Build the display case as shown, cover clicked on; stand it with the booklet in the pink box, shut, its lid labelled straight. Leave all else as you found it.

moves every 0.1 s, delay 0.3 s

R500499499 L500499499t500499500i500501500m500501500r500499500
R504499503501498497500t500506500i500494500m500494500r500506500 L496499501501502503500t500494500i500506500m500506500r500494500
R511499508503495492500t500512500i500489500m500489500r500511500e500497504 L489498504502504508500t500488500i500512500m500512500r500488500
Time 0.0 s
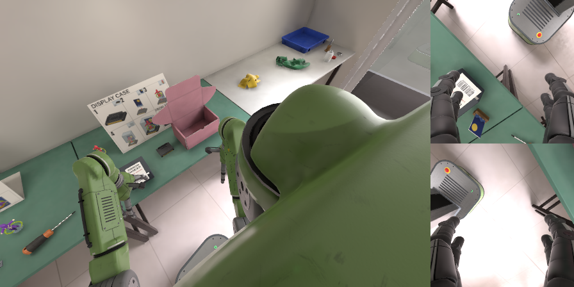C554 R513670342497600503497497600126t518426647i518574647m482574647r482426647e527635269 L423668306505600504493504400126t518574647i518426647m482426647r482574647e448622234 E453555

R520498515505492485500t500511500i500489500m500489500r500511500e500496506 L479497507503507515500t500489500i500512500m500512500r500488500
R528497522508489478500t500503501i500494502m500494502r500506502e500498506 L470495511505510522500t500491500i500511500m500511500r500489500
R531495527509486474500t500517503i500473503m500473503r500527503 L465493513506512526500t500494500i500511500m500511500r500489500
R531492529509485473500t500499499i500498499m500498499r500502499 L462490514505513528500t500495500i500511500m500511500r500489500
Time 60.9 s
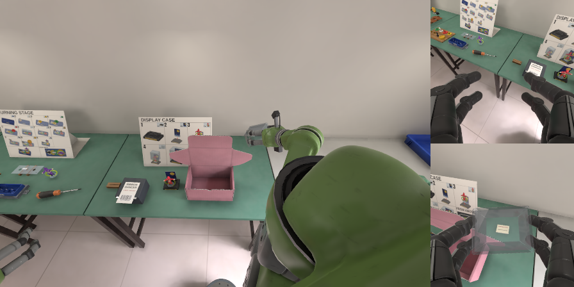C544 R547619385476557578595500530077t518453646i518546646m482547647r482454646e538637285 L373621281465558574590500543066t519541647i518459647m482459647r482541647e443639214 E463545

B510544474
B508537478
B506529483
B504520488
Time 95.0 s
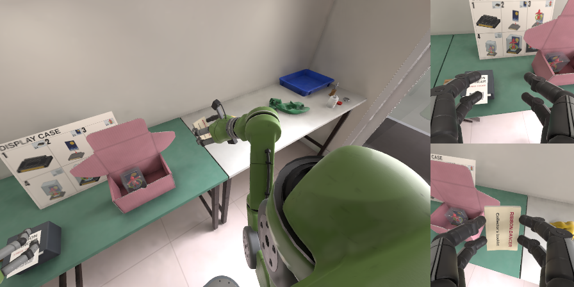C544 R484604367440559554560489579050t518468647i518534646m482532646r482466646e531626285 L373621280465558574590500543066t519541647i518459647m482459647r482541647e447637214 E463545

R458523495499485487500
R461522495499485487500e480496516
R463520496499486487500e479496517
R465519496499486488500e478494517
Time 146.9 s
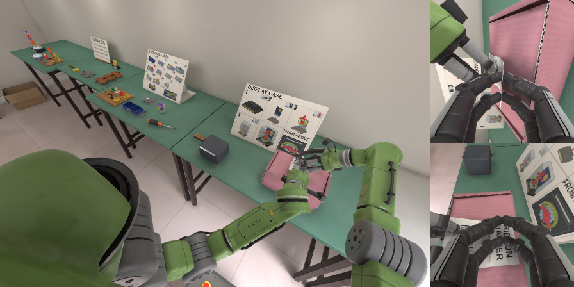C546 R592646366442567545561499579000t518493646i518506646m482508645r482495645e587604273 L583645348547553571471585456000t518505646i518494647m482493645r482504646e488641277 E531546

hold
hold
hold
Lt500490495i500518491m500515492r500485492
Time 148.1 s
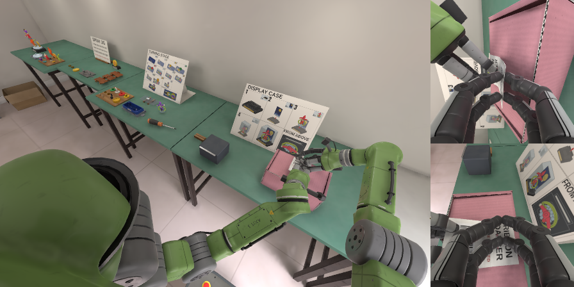C546 R593646366442567545561499579000t518493646i518506646m482507645r482495645e587604273 L583645348547553571470585456002t518509646i518491647m482491646r482508647e488641277 E531546

Lt500507500r500509499
Rr500504500 Lt500504499
Lm500499500
Lt500502499i500502499m500501500r500503499
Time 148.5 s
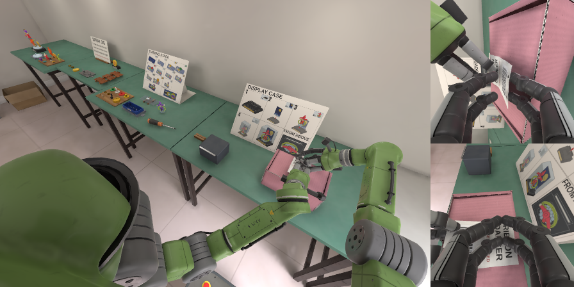C546 R593646366442567545561499579000t518493646i518506646m482507644r482494644e587604273 L583644348547553571470585456018t518518647i518485647m482485646r482518647e488641277 E531546

Lt500494498i500510496m500509497r500493497
Lt500485495i500520491m500520492r500482493
L499501498t500477491i500530484m500530484r500470486
L498500498t500480490i500526484m500526484r500471484
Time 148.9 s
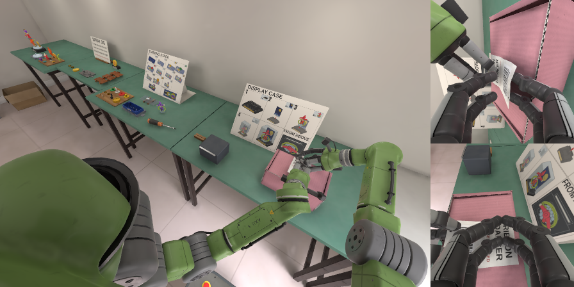C546 R593646366442567545561499579000t518493646i518506646m482507644r482494645e587604273 L583644348547553571471585456017t518519646i518487646m482486646r482518646e488641277 E531546

L498499497t500489495i500513493m500514492r500482491
L498498496t500495498i500506498m500506497r500490496
L497498495t500499500i500501500m500501499r500496498
L497498495t500502501i500498502m500498501r500499500
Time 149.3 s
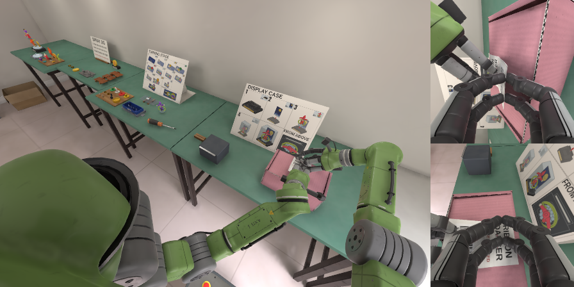C546 R592646366442567545561499579000t518493646i518506646m482507644r482494645e587604273 L583645348547553571470585456000t518509643i518498641m482497642r482508643e487641276 E531546

L496498495t500503501i500496502m500496502r500501500
L496498494t500504501i500495502m500494502r500503500
L497498494t500503500i500494502m500494502r500503500
L497498494t500502500m500495502r500503500
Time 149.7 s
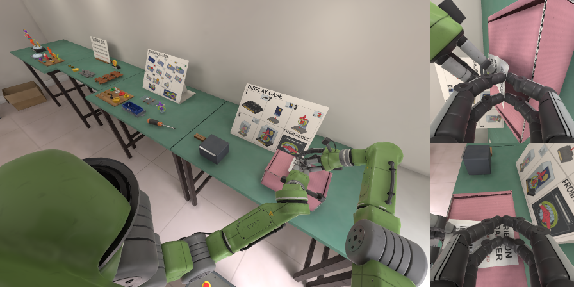C546 R592646366442567545561499579000t518493646i518506646m482507644r482494645e587604273 L582645347547553571470585456000t518512645i518496643m482495643r482510645e486641276 E531546

L497498494i500496501m500496501
Ri500496499 L496498494t500501500i500497501r500502500
L496498493
L496499493m500498500r500502499
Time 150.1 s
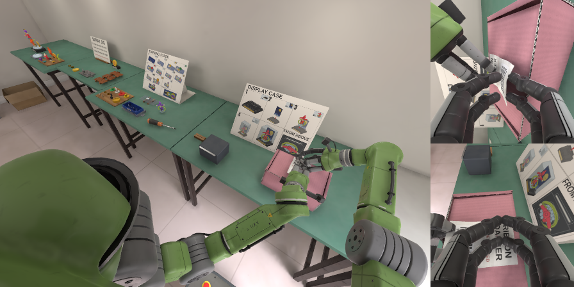C546 R592646366441567545561500579000t518493646i518506646m482506644r482493645e587604273 L581645346547553571471585457010t518516647i518490645m482489645r482514647e486641275 E531546

L495499493t501501499i500498500
Rt500503499 L495499492t501498499i500501500m500501500r500499498
L495499493t500499500i500496501m500497501r500500499
L498500496i500496501
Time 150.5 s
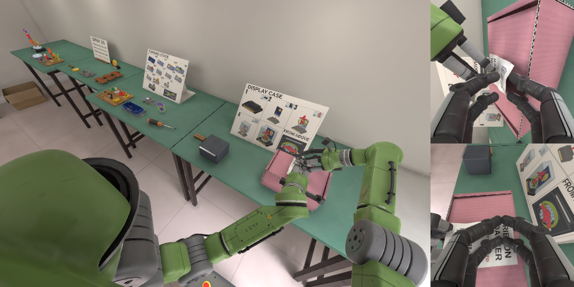C546 R592646366441567545561500579000t518493646i518506646m482506644r482493645e587603273 L581645345547552571470585457013t518517646i518488646m482487645r482516647e485642275 E531546

L498502497
L497501497
L497501496r500500501
L497500495
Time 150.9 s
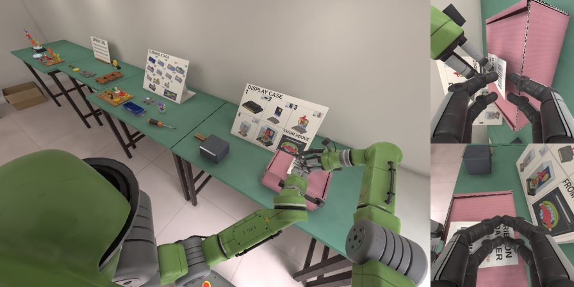C546 R593646366442567545561499579000t518493646i518506646m482507644r482494645e587604274 L579644343547553571470585456015t518516646i518485647m482485646r482516646e483642274 E531546

L498501497
hold
L500501501
hold
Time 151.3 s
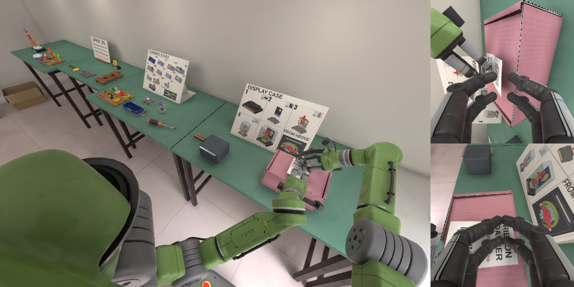C546 R593646366442567545561499579000t518493646i518506646m482507644r482494645e588604274 L578644340547553571470585456016t518516646i518484647m482484646r482516647e482642273 E531546

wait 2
Ri500497498 L501501502
L502502502
L502502502
Rt500502499
hold
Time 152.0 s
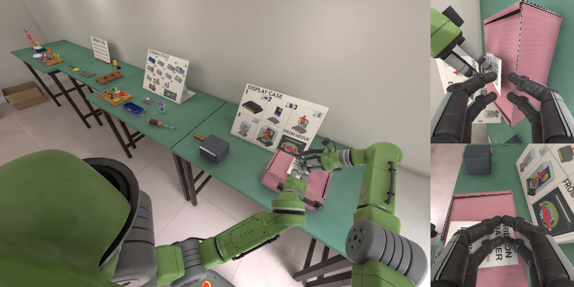C546 R593646366442567545561499579000t518494646i518506646m482507644r482494645e587604274 L578645341547553571470585456016t518516646i518484647m482484646r482516647e482642274 E531546

Rr500503500
R499512499 L499501501t500503500i500497500m500497500r500503500
R500505498 L493499499t500509500i500491500m500491500r500509500
R500497497 L485497496t500514500i500486500m500486500r500514500
R499493496m500499500 L476494492t500517500i500483500m500483500r500517500
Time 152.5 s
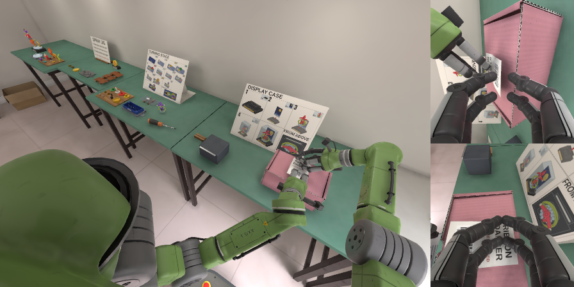C546 R593646366442567545561499579000t518494646i518507646m482507644r482494645e587604274 L578645341547553571470585456016t518516646i518484647m482484646r482516647e482642274 E531546

R496491493r500503499 L469490489t500514500i500485500m500485500r500515500
R491492487 L466480491
R488495483 L468471497
R488500484 L477463504
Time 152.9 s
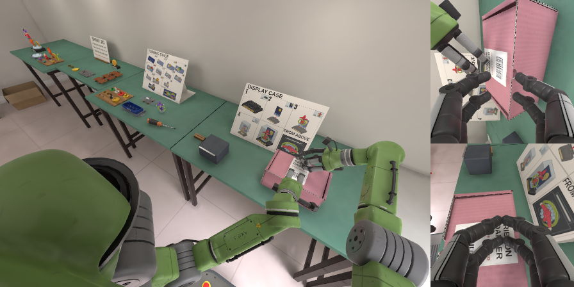C546 R592644364441568544561501579000t518494646i518507646m482508645r482495646e585603270 L569643337547553570470585456047t518532647i518470647m482469647r482530647e472643269 E531546

R490504487 L487457510
R494506492 L493457513
R497508496 L494461513
R498508498 L494470509
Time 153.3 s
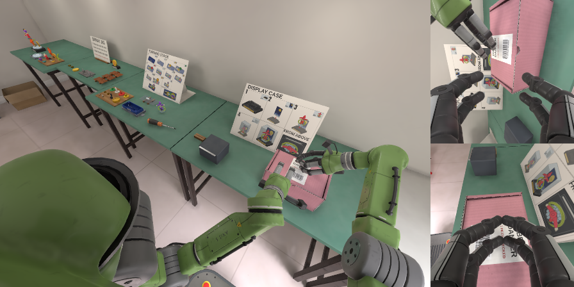C546 R588643358442568545561500579000t518493646i518507646m482508645r482495646e582608265 L559630338548553570470585456059t518538646i518463647m482463646r482537647e472641270 E531546

R499508498r500503499 L495480505
R499506498 L497489502
Rm500498500
R499501499r500503499
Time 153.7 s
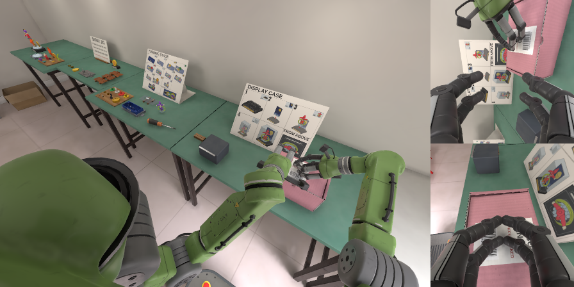C546 R586646356441568545561500579000t518493646i518507646m482508645r482495646e581610264 L556615342547553570470585456059t518538646i518463647m482462646r482537647e478636274 E531546

R499496499
R497492497i500496499m500497499
R495491493
R491493488
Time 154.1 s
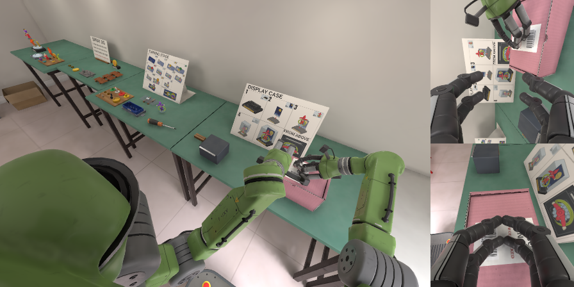C546 R587646357442568545561500579000t518493646i518507646m482509646r482495646e581609264 L556613343547553571470585456059t518538646i518463647m482462646r482537647e479636274 E531546

R489496484m500497499
R489500484
R490503486
R493506491
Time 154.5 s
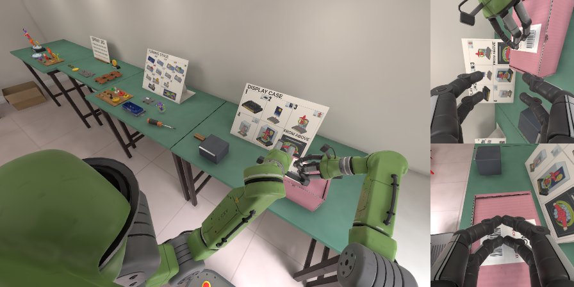C546 R584643353442568545561500579000t518493646i518506646m482508645r482495646e578611260 L556613343547553571470585456059t518538646i518463647m482462646r482537647e479636274 E531546

R496507496
R498508498
R499508499r500504499
R500505499
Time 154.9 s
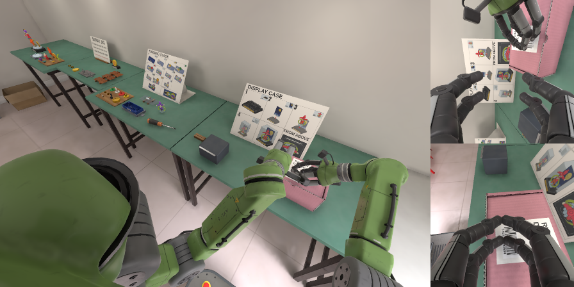C546 R581645348442568545561500579000t518493646i518506646m482509646r482495646e576613256 L556613343547553571470585456059t518538646i518463647m482462646r482537647e479636274 E531546

R500505499
hold
hold
hold
